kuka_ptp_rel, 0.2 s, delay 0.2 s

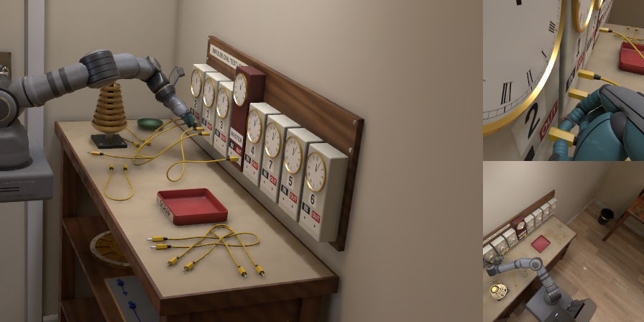R joints 21 64 72 84 74 -88 -12, 620 90 100, 63 10 -77, -1 -99 -14, 1, tips 13 29 89, 16 46 92, 5 38 53. Torso joints 533. Base. Camera -142 -1950 760, 39 86 -33, 92 -38 9

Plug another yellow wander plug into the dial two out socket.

GRIP(0.0)
